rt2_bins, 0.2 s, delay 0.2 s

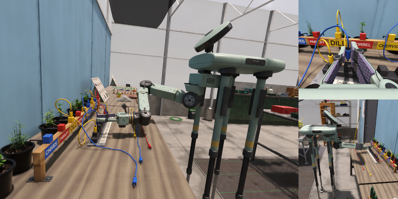R 793 160 921, 99 15 -2, 15 -99 0, 12. Base. Camera 654 966 1174, -14 -98 -16, -99 13 8

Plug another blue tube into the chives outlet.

0 128 129 123 126 129 128 255 128 128 128
